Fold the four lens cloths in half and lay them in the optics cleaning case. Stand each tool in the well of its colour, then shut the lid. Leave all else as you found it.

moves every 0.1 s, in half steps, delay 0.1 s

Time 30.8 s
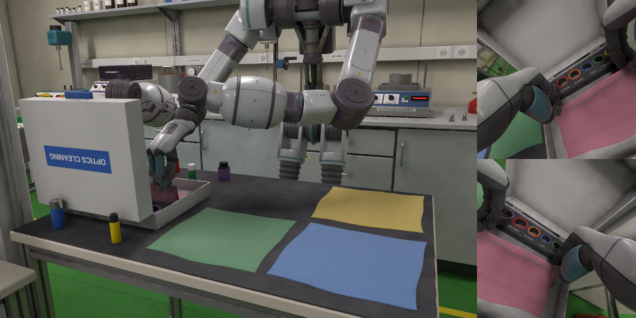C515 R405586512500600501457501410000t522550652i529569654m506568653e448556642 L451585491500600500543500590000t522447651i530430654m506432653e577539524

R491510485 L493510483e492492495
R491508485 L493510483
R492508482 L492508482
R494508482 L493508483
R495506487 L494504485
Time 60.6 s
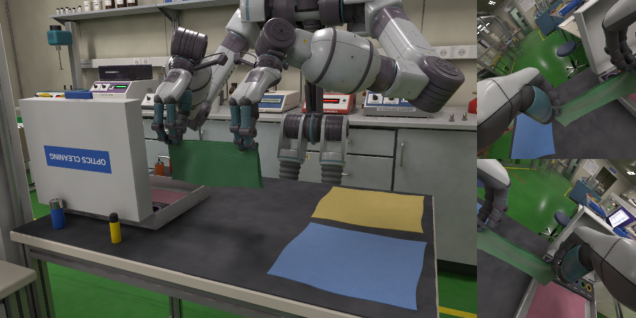C515 R459553486500600500457500410000t522551651i529571653m506572653e454552609 L503553464500600500542500591000t522449651i530430654m506432653e626526506

R444500563 L445498565e448508503
R437502570 L440500571
R433502575 L433502575
R430502578 L432504577
R431504576 L433502575e428510515
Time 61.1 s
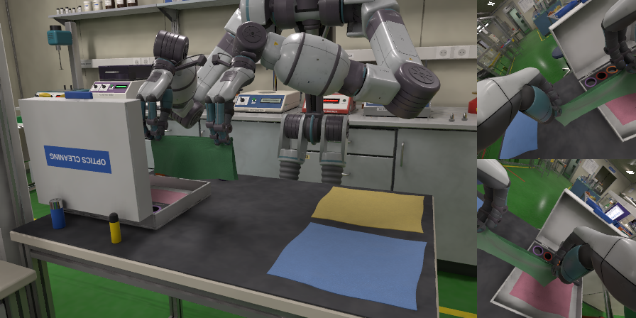C515 R443553503500600500457500410000t522551651i529571653m506572653e446552628 L488553482500600500543500591000t522449651i530430654m506432653e611530508

R433504572 L435502571e430506516
R441504565 L443502564e436506517
R449504556 L452506556e445508516
R459504545 L459506545e455506515
R466506536 L466506536
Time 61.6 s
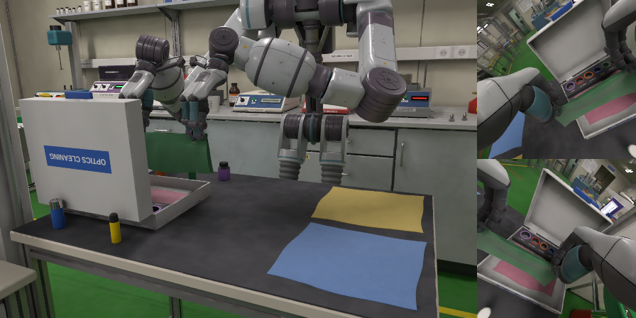C515 R427554522500600500457500410000t522551651i529571653m506572653e439549648 L472554501500600500542500591000t522449651i530430654m506432653e593533513

R470508532 L472508531
R473512530 L476512530
R476516526 L479514527
R479516524 L479514524
R483518519 L482518517
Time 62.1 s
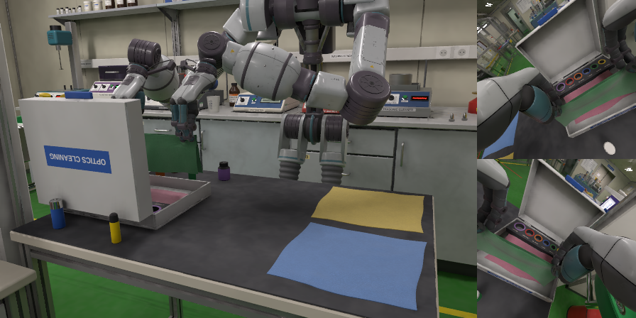C515 R419556530500600500457500410000t522551651i529571653m506572653e437547658 L464556509500600500543500590000t522449651i530430654m506432653e585535517

R487518513 L488518512
R492520507 L493518509
R497520502 L498520504
R498522501 L500524500
R500524500 L502524499e507504500
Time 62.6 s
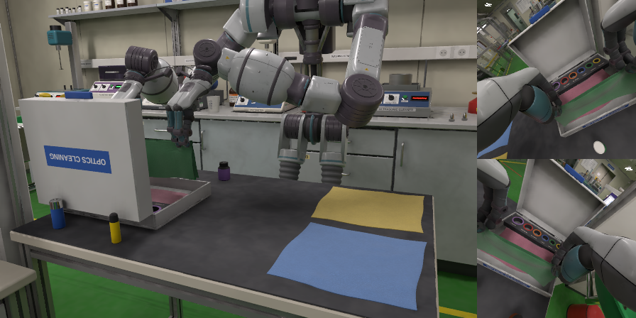C515 R416561534500600500457500410000t522551651i529571653m506572653e438548663 L461560513500600500543500590000t522449651i530430654m506432653e582537520

R500524500 L500524500
R500522500 L499522498
R497522499 L499524498
R497522495 L499520494
R494518490 L497518490
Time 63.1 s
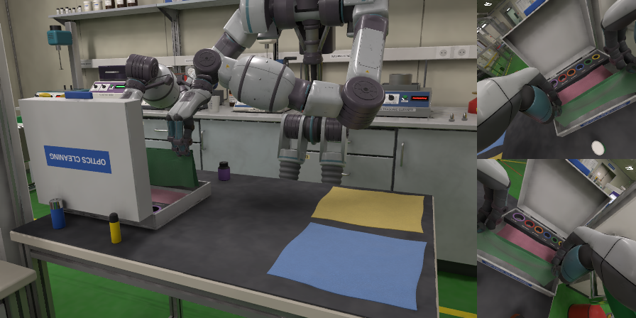C515 R416567534500600500457500410000t522551651i529571653m506572653e440549664 L461567512500600500542500591000t522449651i530430654m506432653e584539521

R493516483 L494518485
R491518480 L491518480
R491518480 L490516478
R491518480 L490518478
R491518480 L491518480
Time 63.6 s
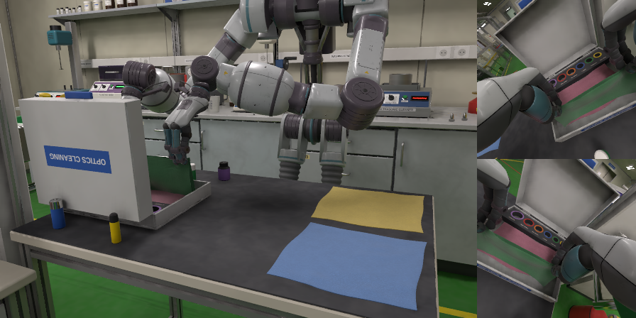C515 R414573529500600501457501410000t522551651i529571653m506572653e441551661 L459572508500600500542500591000t522449651i530430654m506432653e583539521

R491518480 L492520482e498496497
R491520480 L493520481
R489522481 L492520479
R489520481 L490520478
R491518480 L490520478
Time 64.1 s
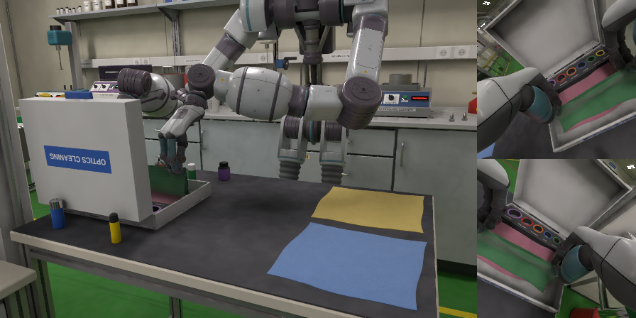C515 R411578524500600501457501410000t522551651i529571653m506572653e442552656 L456578503500600500543500590000t522449651i530430654m506432653e582539521

R491518480 L491518480
R491518480 L492516482
R491516480 L493516481
R492516482 L491514480
R492514482 L491514480
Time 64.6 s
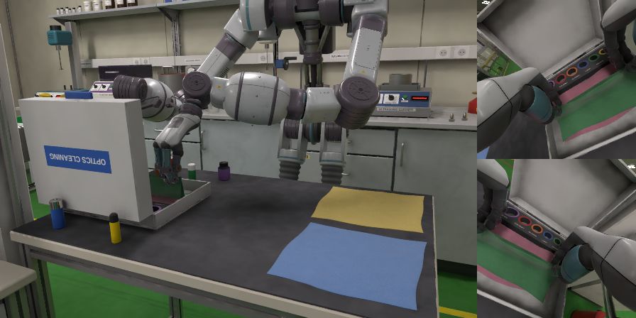C515 R409583519500600501457501410000t522551651i529571653m506572653e443552651 L454583498500600500542500591000t522449651i530430654m506432653e580538522

R490514483 L492514482
R492512482 L492514482
R492510482 L493510483
R493508483 L494510482e495492496
R492510486 L494510485
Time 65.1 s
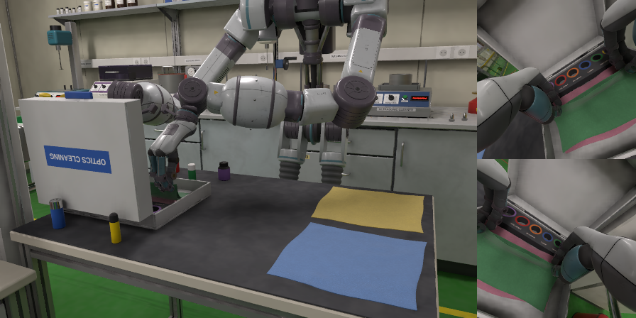C515 R406586514500600500457500410000t522551651i529571653m506572653e443553646 L451586493500600500542500591000t522449651i530430654m506432653e578538522

R492508486 L494508485
R492506486 L495506487
R494504485 L494504485
R495504487 L495504487
R495504491 L496504493
